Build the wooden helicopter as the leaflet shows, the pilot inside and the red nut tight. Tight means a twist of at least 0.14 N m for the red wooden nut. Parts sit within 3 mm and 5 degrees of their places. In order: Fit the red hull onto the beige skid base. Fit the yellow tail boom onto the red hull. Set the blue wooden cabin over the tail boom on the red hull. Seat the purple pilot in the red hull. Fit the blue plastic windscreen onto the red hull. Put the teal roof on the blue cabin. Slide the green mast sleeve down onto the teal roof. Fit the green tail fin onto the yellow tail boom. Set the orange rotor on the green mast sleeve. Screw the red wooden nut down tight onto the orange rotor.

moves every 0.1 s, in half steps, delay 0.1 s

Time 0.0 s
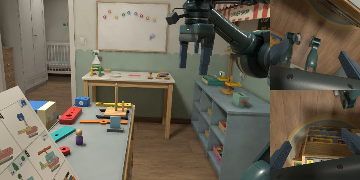C514 R581525532499600500526500403110e554477462 L543527416499600500474500596110e582481352

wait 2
R503500502
R506498505501500498500e494508505
R511496505504500498500e490516507
R514494508505498496500e486520509
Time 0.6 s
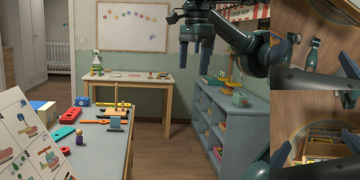C514 R582525532500600500526500403110e554478463 L543527416499600500474500596110e582481352

R520492510506498495500e485522514
R525490513510498493500e483528517
R529488514511498491500e479534519
R532484513513496489500e477540525
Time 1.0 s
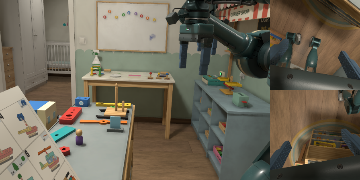C514 R587523535504600507528505404110e551483466 L543527416499600500474500596110e582481352

R532480513514494488500e477546528
R535474513516494485500e478552531
R536468511520492482500e479560536
R536462509521490481500e481562540
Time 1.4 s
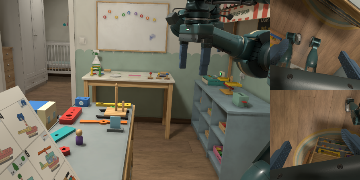C514 R595517538514597519532513406110e546492472 L543527416499600500474500596110e582481352

R534456505522490476500e484566545
R532450501524488470500e488568543
R525444496526486464500e495572548
R518440488528484461500e500578554
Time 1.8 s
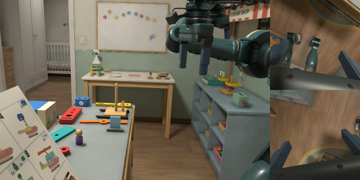C514 R602507539529588537544522413110e542506481 L543527416499600500474500596110e582481352

R510434483527480455500e506580561
R500434476527480448500e514578559
R490432466528482441500e522580565
R480434459528486437500e530578568
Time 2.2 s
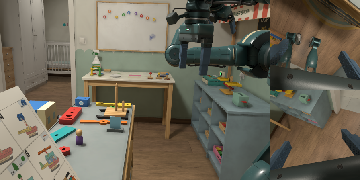C514 R603493534550563560564520426110e543523493 L543527416499600500474500596110e582481352

R472438450529492432500e539570573
R466442438532502429500e549560580
R459450424539514429500e560550591
R456462414550524437500e570534595
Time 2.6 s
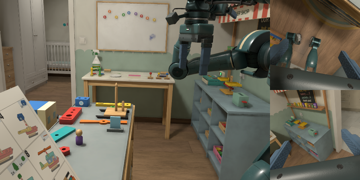C514 R596479522569515571572500430110e551539508 L543527416499600500474500596110e582481352

R453474404560532447500e574516593
R452492396570536457500e576498589
R450514388586538466500e580482587
R452544372610534478500e577468578
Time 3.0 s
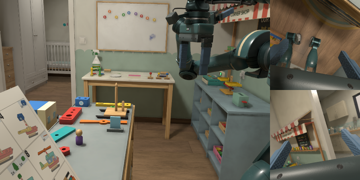C514 R586476500578457545555513417110e567543528 L543527416499600500474500596110e582481352

R460574365628522494500
R474590375630508505500
R484590392618500511500
R484590402611498514500
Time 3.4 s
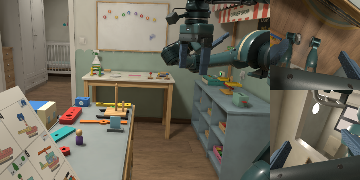C514 R579489476578438490547568444110e579537540 L543527416499600500474500596110e582481352

R480592412607500516500e487498493
R474592420600506515500e482504487
R464592427592514520500e476498485
R458592438583518525500e473486486
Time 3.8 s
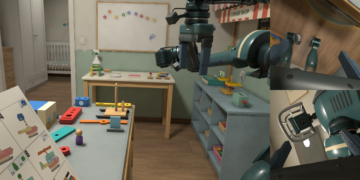C514 R573511455582475449539591517110e577536539 L543527416499600500474500596110e582481352

R455590453573520533500e472480485
R452586470560516541500e472474485
R452578488549512548500e475470487
R453566503539504553500e478466489
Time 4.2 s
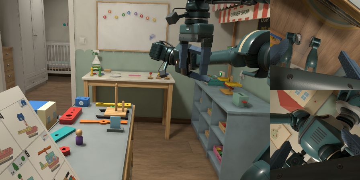C514 R564530447575524439521579557110e571533536 L543527416499600500474500596110e582481352

R454556516531498552500e483462493
R452544525529496548500e488460496
R451536531529496545500e489460495
R448528534529494545500e492464497
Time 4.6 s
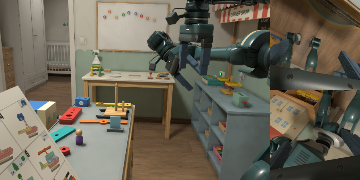C514 R554542450559563450493566575110e568525534 L543527416499600500474500596110e582481352

R446520537527494542500e492468494
R445512539526496539500e495468496 Le500498500
R446506540526498536500e500470500
R449500540525498533500e498470496
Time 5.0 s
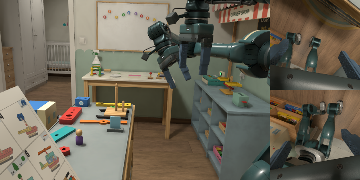C514 R542546459538587467474544586110e566518533 L543527416499600500474500596110e582481352

R452496539523498529500e500470497
R455492539522500528500e501474498
R459488537520500524500e501476498
R465486534519500521500e501480498
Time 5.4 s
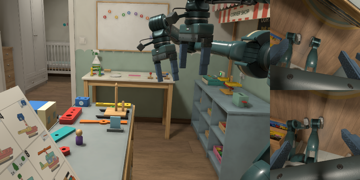C514 R532545467518597483466522591110e566512533 L543527416499600500474500596110e582481352

R469486532516502519500e503482500
R473488527513502517500e504482501
R477488525512500514500
R482488519510500510500
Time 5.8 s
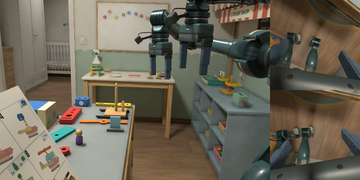C514 R526542473507600493465508593110e567508533 L543527416499600500474500596110e582481352

R488490513507502507500
R491494509505502506500
R496498505
hold
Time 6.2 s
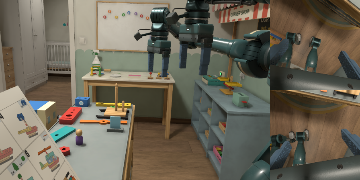C514 R523540476500600500465500594110e567506533 L543527416499600500474500596110e582481352

hold
R500500500
B501499499
B504495496
B507490492
B511486489
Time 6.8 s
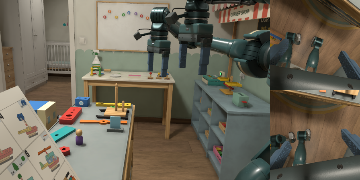C514 R523540477500600500466500594110e567506534 L542527417499600500474500597110e581481353

B514482485
B517478482
B519474479
B522470477
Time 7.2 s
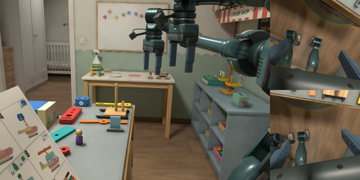C514 R518540488500600500470500595110e564506543 L534527427499600500478500598110e571481362

B524467474
B526465472
B526464471
B527462470
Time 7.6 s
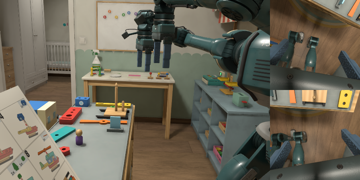C514 R510540509500600500477500597110e560506560 L521527447499600500486500599110e553481378

B528462470
B529461469
B529461469
B527463470
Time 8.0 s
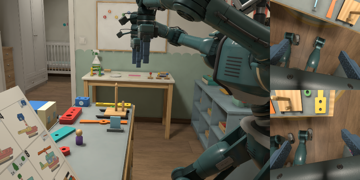C514 R502540534500600500486500599110e557506580 L508527471499600500495500600110e533481400

B526464471
B525466472
B524467474
B522471477
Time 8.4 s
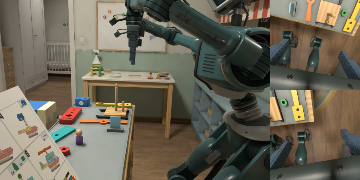C514 R498540556500600500494500600110e556506600 L499527492499600500503500600110e516481423

B519475480
B516478482
B513482486
B510486489
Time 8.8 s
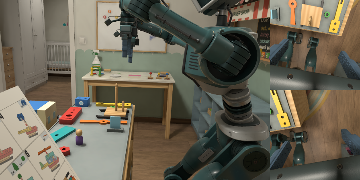C514 R495540577500600500501500600110e557506614 L491527514499600500510500600110e506481440

B507491492
B504496496
hold
hold
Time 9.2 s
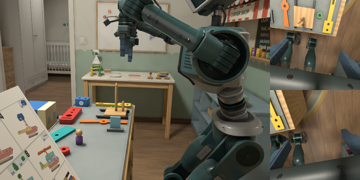C514 R495540584500600500504500600110e557506620 L489527521499600500512500599110e502481447

hold
hold
hold
hold
L485514489500488497460
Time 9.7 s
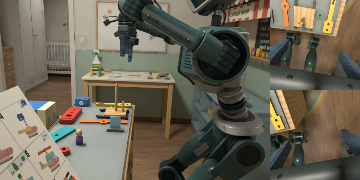C514 R494540584500600500504500600110e557506620 L489527521499600500512500599110e502481446

L471530479500474497460
L453546466501462496462
L442556458499452494500
L435560453500446493500
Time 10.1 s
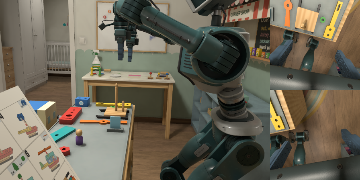C514 R494540584500600500504500600110e557506620 L483533516501600500495500600089e499484443

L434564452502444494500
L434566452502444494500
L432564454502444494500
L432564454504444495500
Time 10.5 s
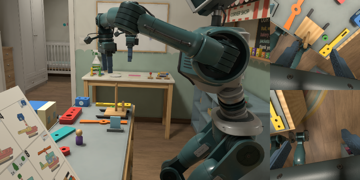C514 R494540584500600500504500600110e557506620 L469546506506600503455500589069e496492436

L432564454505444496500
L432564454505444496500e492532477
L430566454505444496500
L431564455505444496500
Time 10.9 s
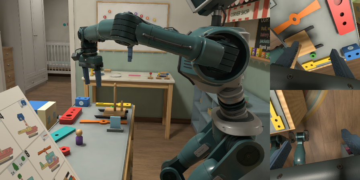C514 R494540584500600500504500600110e557506620 L454560496508599509422500563069e493500430

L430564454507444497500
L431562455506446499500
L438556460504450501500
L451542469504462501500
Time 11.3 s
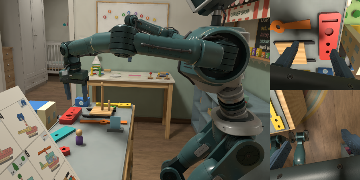C514 R494540584500600500504500600110e557506620 L439574487505599516403501526069e492509428

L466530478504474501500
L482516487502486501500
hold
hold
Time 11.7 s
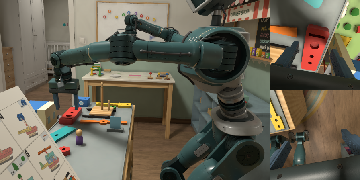C514 R494540584500600500504500600110e557506620 L431581481501598520400500505069e491515428

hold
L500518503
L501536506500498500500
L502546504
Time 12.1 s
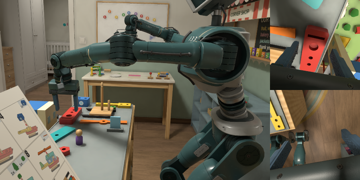C514 R495540584500600500504500600110e557506620 L431584482501598520400500504069e491515428

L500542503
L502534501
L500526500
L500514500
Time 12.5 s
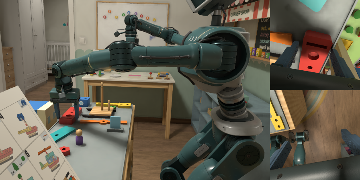C514 R494540584500600500504500600110e557506620 L431592482501598520400500504069e491520430

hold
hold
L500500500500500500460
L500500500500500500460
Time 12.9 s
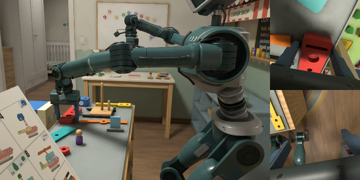C514 R494540584500600500504500600110e557506620 L431593482501598520400500504069e491521430

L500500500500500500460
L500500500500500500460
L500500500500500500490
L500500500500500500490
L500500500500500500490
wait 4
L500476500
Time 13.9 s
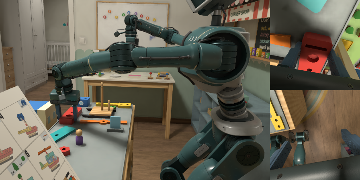C514 R494540584500600500504500600110e557506620 L431593482501598520400500504056e491521430

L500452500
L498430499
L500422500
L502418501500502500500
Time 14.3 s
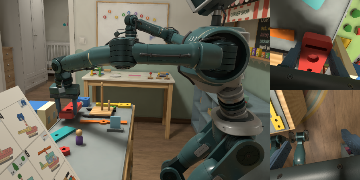C514 R494540584500600500504500600110e557506620 L431584482501598519400500504056e491516428

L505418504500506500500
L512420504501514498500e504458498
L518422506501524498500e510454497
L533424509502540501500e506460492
